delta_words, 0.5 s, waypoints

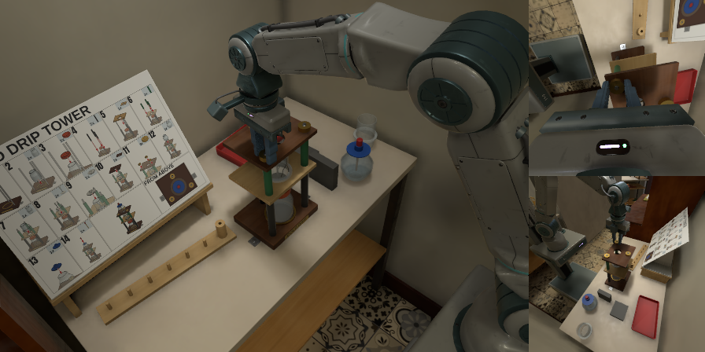R -37 560 627, 1 100 -1, -65 1 76, 27. Camera 844, -5 70 71, 100 7 0

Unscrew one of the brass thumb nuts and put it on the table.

R up 1 away 1 ccw 65 tipleft 1 close 27
